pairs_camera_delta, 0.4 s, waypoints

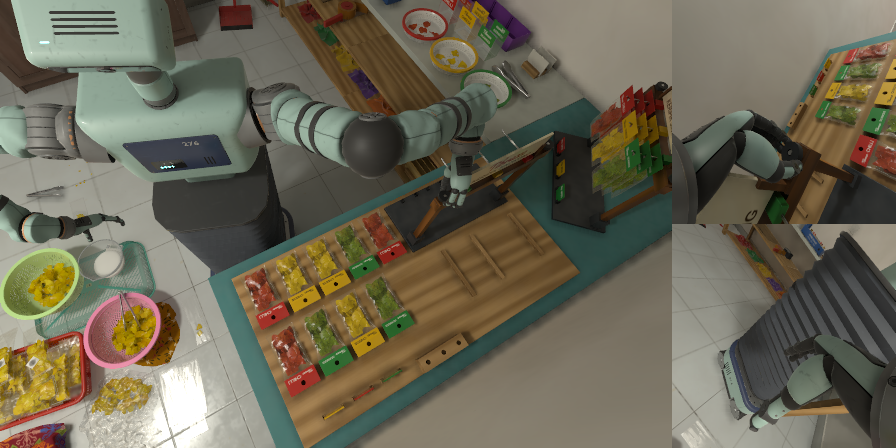R -735 21 1060, -4 42 91, 77 -56 29, 81, tips 13 -10 103, 18 89 104, 3 90 105. L 256 -67 773, -5 40 91, -12 -91 39, 22, tips 14 -22 104, 17 -58 105, 3 -56 104. Base. Camera 1749, 4 -41 -91

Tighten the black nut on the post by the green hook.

R: position x=+0 y=+0 z=+0 rotation rx=+0.1 ry=+0.0 rz=+0.0 | L: position x=+1 y=+2 z=-1 rotation rx=-1.8 ry=+16.0 rz=+35.9 grip=-15 thumb thumb_x=+0 thumb_y=-4 thumb_z=-1 index index_x=+0 index_y=+2 index_z=+0 middle middle_x=+0 middle_y=+2 middle_z=+0 | base forward=+0 left=+0 turn_left=+0.0
